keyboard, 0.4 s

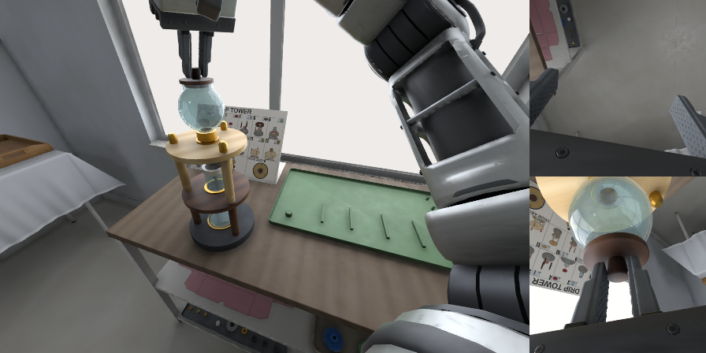R -130 27 395, -31 86 40, -79 0 -62, 20. L -372 -6 2, 0 100 1, -64 1 -77, 110. Base. Head -31 35. Camera 464, 0 57 82, 100 0 0

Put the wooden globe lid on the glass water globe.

R> f2 z17
